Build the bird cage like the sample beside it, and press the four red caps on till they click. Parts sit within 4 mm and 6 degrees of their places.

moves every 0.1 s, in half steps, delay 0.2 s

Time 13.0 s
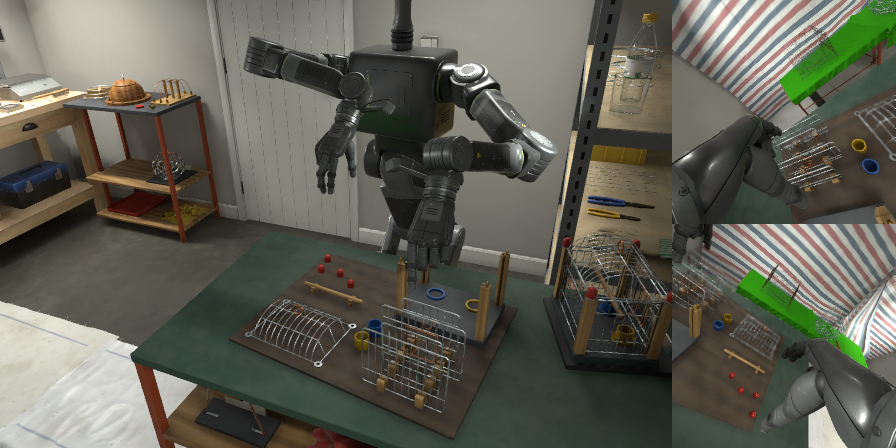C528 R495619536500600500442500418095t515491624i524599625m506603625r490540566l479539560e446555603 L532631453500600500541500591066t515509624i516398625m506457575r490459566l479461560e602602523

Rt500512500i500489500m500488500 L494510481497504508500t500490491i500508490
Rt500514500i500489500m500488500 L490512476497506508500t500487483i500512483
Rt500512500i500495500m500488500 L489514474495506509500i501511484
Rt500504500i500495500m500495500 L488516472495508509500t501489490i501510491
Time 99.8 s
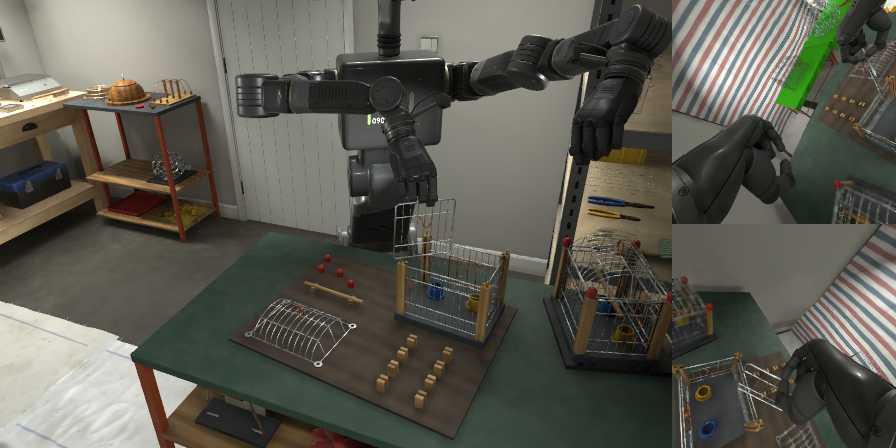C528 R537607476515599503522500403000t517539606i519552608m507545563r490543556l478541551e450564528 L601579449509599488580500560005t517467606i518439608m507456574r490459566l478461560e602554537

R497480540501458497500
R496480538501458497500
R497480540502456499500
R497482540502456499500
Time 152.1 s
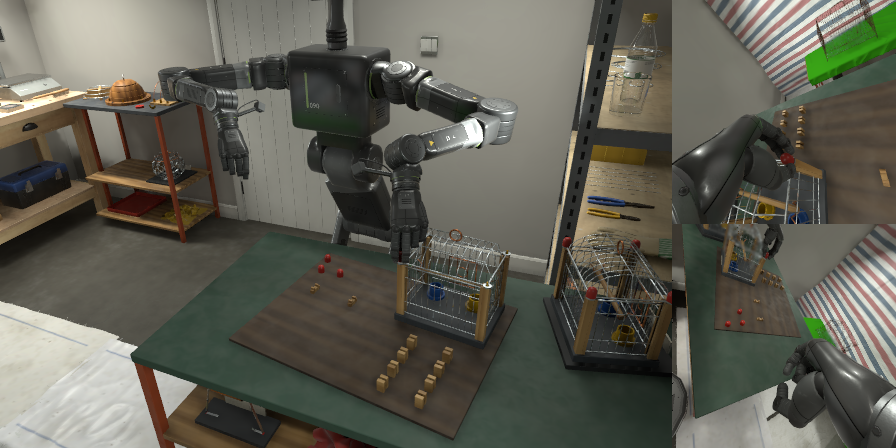C528 R427631576500600500535500406004t517533606i518561608m506543574r490540566l478539559e366582658 L526642484500600496504504600012t515469624i525443626m505441625r490458556l478458551e592592557

Lt500502500i499493500m501496500r500501504l500501503
Lt500501500r500503504l501502506
Lr500502505l500501504
L500490504r500501505
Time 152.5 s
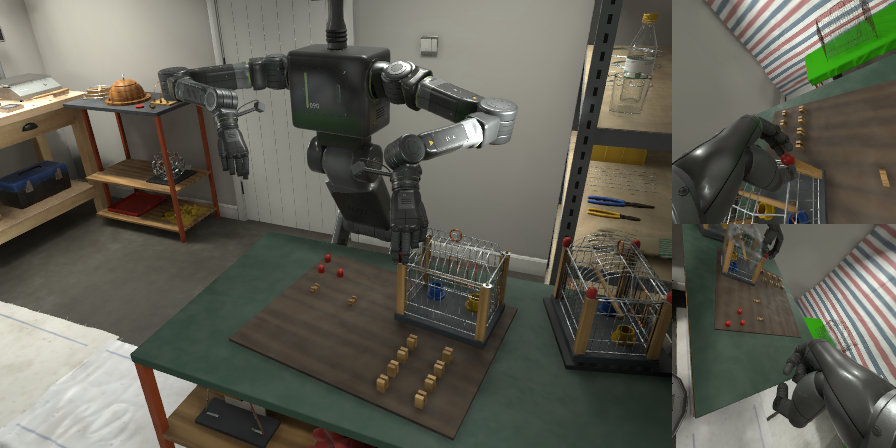C528 R427631576500600500535500406004t517533606i518561608m506543574r490540566l478539559e366582658 L526642484500600496504504600020t515472624i524436626m506436625r490458559l478459553e592592557

L500480506t500499500l500500502
L500472506r500500502
L501472508r500500502
L500478506m500499500l500500501
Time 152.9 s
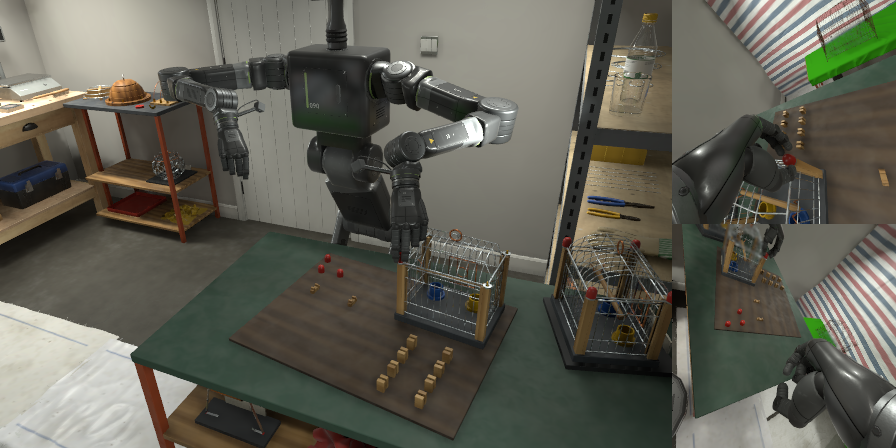C528 R427631576500600500535500406004t517533606i518561608m506543574r490540566l478539559e366582658 L526640485500600496504504600021t515472624i524435626m506436625r490460564l478460557e592591557

L500486504
hold
Ll501500501
Ll501501501
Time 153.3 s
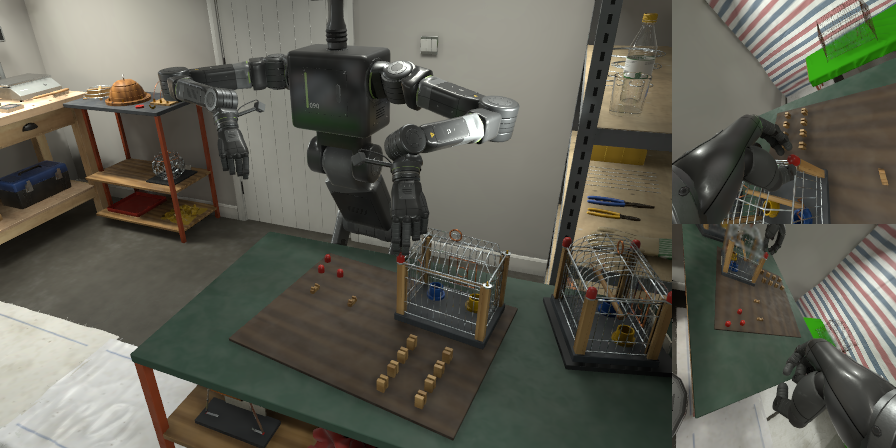C528 R427631576500600500535500406004t517533606i518561608m506543574r490540566l478539559e366582658 L526637485500600496504504600021t515471624i524435626m506435625r490460566l478460559e592590557

Lt500497500i500503500m500502500
Lt500495500i500506500m500505500
L499500503
L499502503t500496500i500506500m500505500
L499506503t500496500i500506500m500505500
L499508503t500496500i500506500m500505500
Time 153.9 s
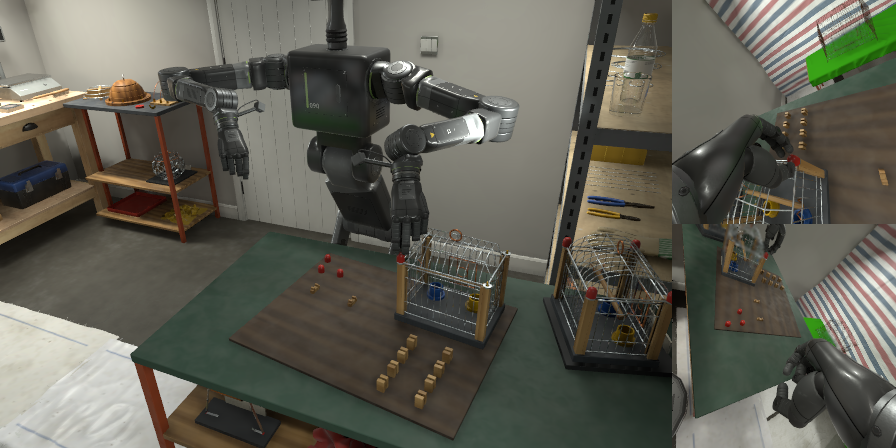C528 R427631576500600500535500406004t517533606i518561608m506543574r490540566l478539559e366582658 L526637485500600496504504600011t515467624i524441626m506439625r490460566l479461560e592590557

L499510503t500496500i500506499m500505500
L500510504t500496500m500500499
L500510504t500496499i499503499m500503499
L500514504t501493498i499503499m500505498r500499498l500500499
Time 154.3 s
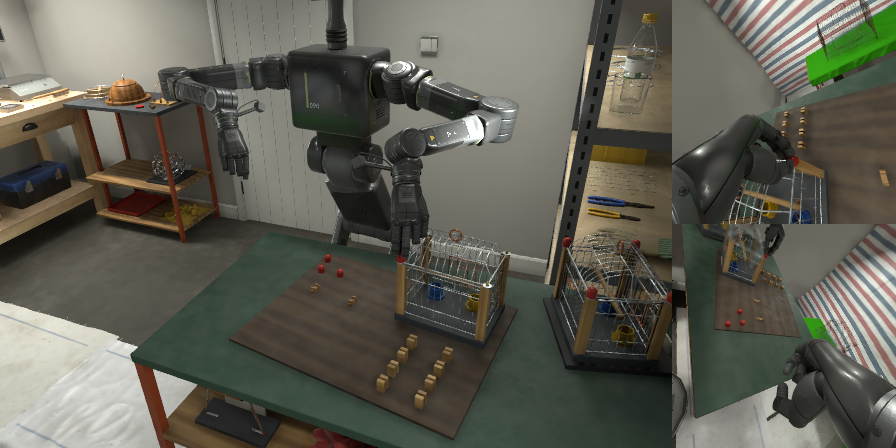C528 R427631576500600500535500406004t517533606i518561608m506543574r490540566l478539559e366582658 L526639485500600496504504600003t515463624i524447626m506443626r490460566l479461560e592591557

L500516504t501492497i499504499m500508497l500499498
L500518504t501491497m499509496r500500497
L500522504t501490497m499510496r500500497l500499498
L500524504t502489496l500500498
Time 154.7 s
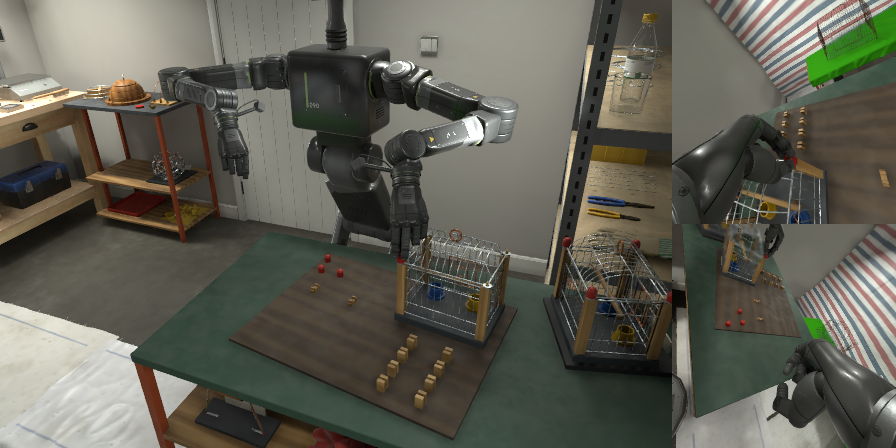C528 R427631576500600500535499406004t517533606i518561608m506543574r490540566l478539559e366582658 L526639485500600495504505600003t515463624i524449625m507441626r490459565l479461558e592591558

L501498502500500500500t502487496i499503499m500511496r500499498l500500498
L501498502502500499500t502486495i498505498m500510496
hold
Lt502486495i498505498m499511495r499500499l500500499
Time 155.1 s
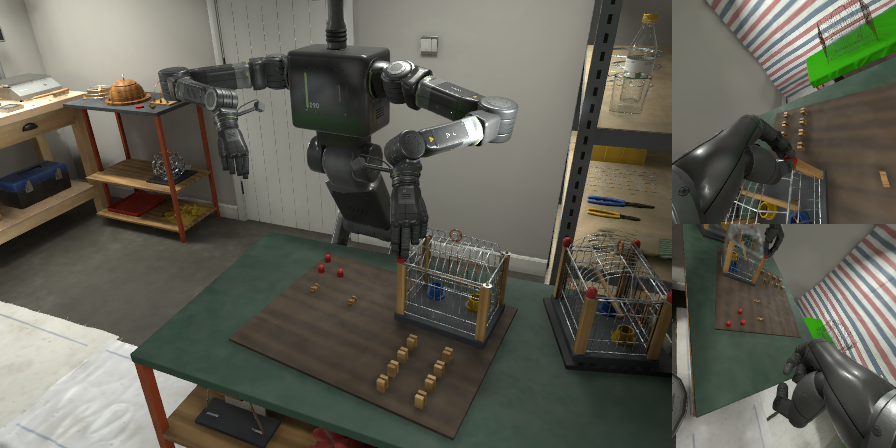C528 R427631576500600499535499406004t517533606i518561608m506543574r490540566l478539559e366582658 L526639485500600495504505600001t515462624i524450625m506441627r490459562l479460556e592591558

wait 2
L502498506502500499500t501490497i499503499m500508497
L502492506t501497499i500501500m500502499
L502480504t500501500i500499500m500499500
L499470507500502500500t500503500
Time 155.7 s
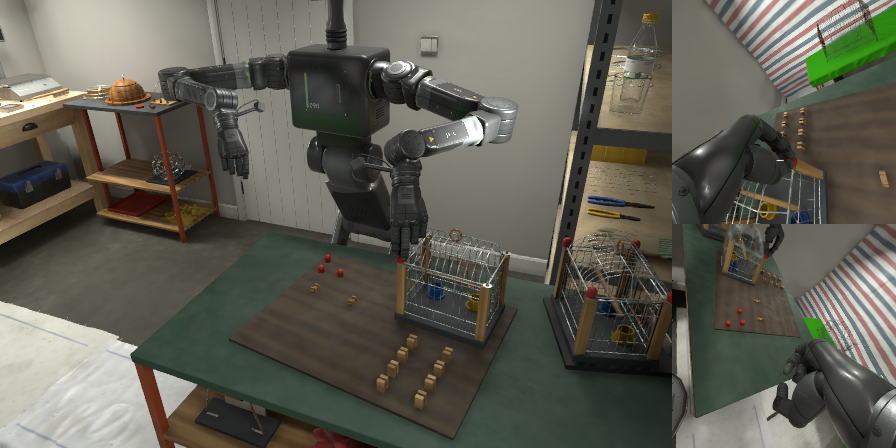C528 R427631576500600500535500406004t517533606i518561608m506543574r490540566l478539559e366582658 L526639485500600495505505600001t514461624i523451625m506441627r490459561l478460555e592591558

L487468521500508500500t500505500i500496500m500497500r500500501l500500501
L474476537500518500500t500509500i500487500m500493499r500500502l500500502
L457500559500528500500t500512501i500484501m500490499r501501503l501501503
L443526576500536500500i500487500m500493499r500501503l501501503
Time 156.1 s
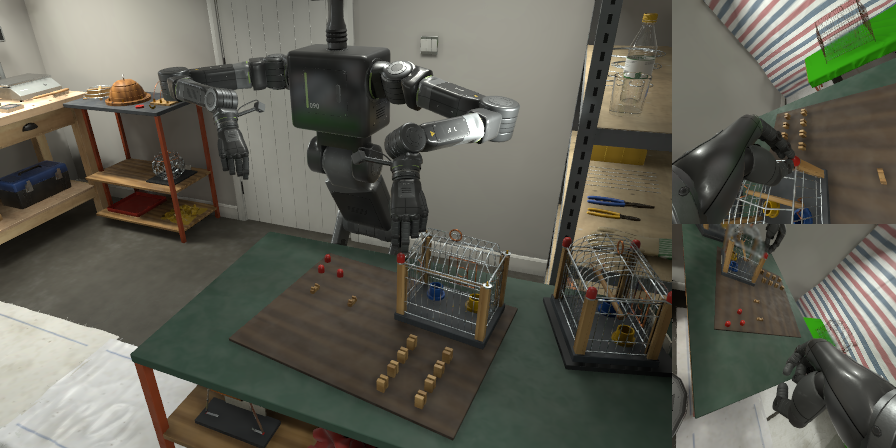C528 R427631576500600500535500406004t517533606i518561608m506543574r490540566l478539559e366582658 L525635486500600496506504600003t514463624i523449625m506440627r490459561l478460555e593590558

L437548587502540499500t501505500i501492500r500500502
L435556588502544499500m501500500r500500502l500500502
L436560590502544499500r500500502
L435560588500542500500
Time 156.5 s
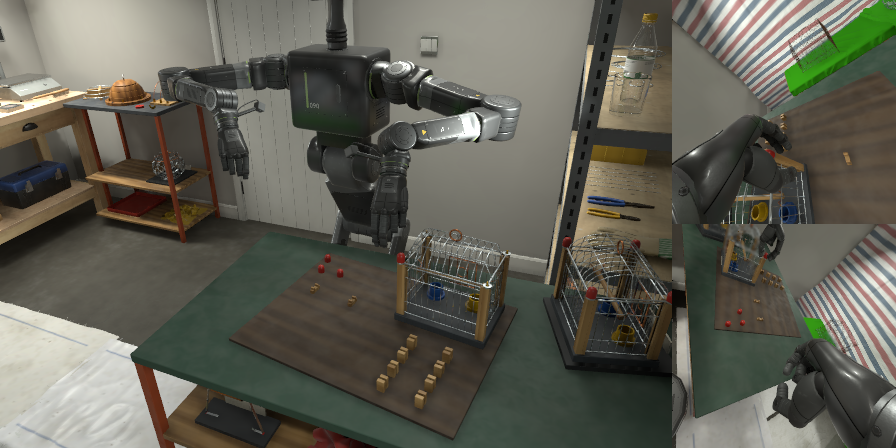C528 R427631576500600500535500406004t517533606i518561608m506543574r490540566l478539559e366582658 L516639499499600496528504596027t514474624i523433625m506431625r490460564l479461558e594591559

L435562588500542500500
L437564587500542500500e484524492
L442570579500538500500
L449578569501534502500
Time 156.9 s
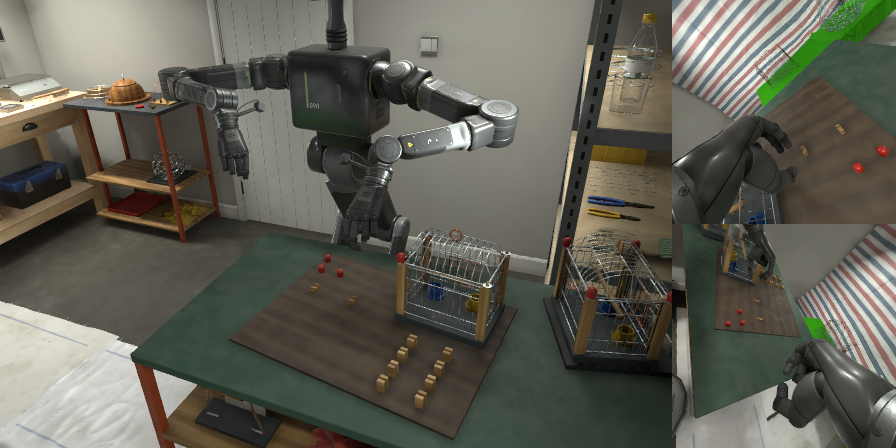C528 R427631576500600500535500406004t517533606i518561608m506543574r490540566l478539559e366582658 L504651516499600497554503584028t515474624i524432625m507431625r490460566l478461560e593595559

L462582550503524501500
L477576533502516499500
L488558518500508500500
L497538508
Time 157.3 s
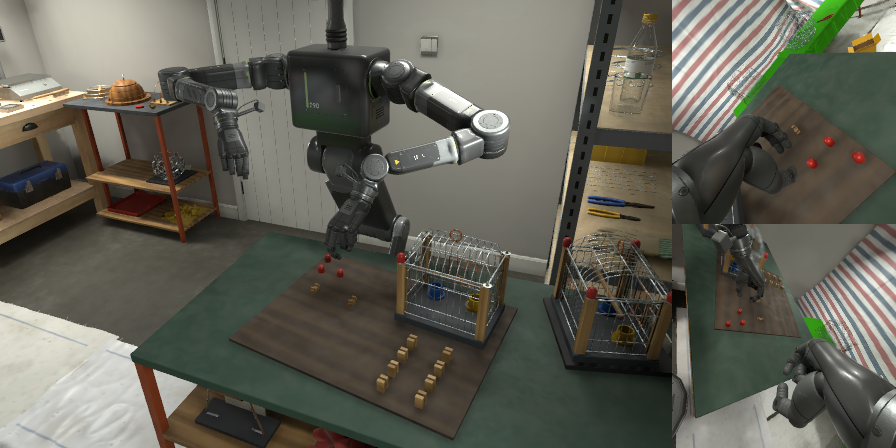C528 R427631576500600500535500406004t517533606i518561608m506543574r490540566l478539559e366582658 L494666529498600498572503570028t515474624i524432625m507431625r490460566l478461560e589602558

L501518502
L501506502
hold
hold
